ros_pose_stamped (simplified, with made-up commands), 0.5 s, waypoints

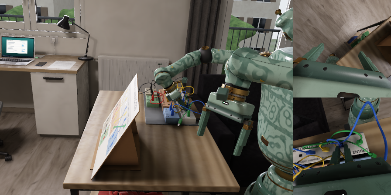R 453 -292 63, -63 1 -78, 2 100 0, 14. L 503 344 237, 20 15 -97, 57 -82 -1, 110. Base. Camera 747 932 582, -7 -93 -36, -100 5 6
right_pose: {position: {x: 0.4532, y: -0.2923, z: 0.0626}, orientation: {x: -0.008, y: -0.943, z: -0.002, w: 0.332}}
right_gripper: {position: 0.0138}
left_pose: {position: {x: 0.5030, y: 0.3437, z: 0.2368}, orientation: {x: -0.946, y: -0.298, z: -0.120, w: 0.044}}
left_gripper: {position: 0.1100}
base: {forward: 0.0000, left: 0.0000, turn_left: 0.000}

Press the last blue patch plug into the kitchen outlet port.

right_pose: {position: {x: 0.4508, y: -0.2923, z: 0.0463}, orientation: {x: -0.008, y: -0.943, z: -0.004, w: 0.332}}
right_gripper: {position: 0.0000}
left_pose: {position: {x: 0.5033, y: 0.3438, z: 0.2368}, orientation: {x: -0.946, y: -0.298, z: -0.120, w: 0.043}}
base: {forward: -0.0001, left: 0.0000, turn_left: 0.000}
